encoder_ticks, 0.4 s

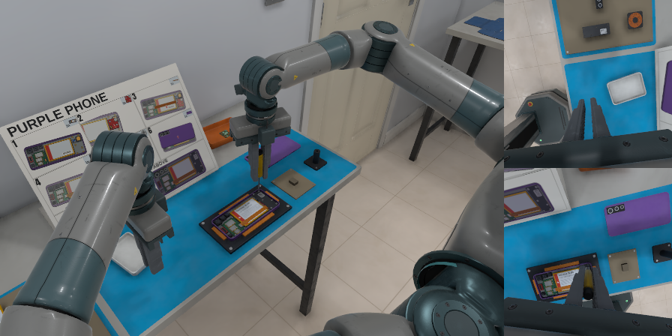R joints 100 12 -89 96 -80 92 -73, 559 40 926, 1 0 -100, -38 -92 0, 14. L joints 101 64 -87 115 -80 99 -39, 513 372 940, 0 0 -100, 100 -2 0, 13. Torso joints 580. Base. Camera 83 537 1545, 53 -53 -66, -70 -71 0
3187,2179,1032,3138,1134,3091,1218,14,3201,2780,1055,3362,1136,3180,1601,13,580,0,0,2048

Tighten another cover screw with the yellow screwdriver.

3201,2182,1003,3144,1144,3061,1740,0,3201,2780,1055,3360,1136,3180,1600,13,580,0,0,2048
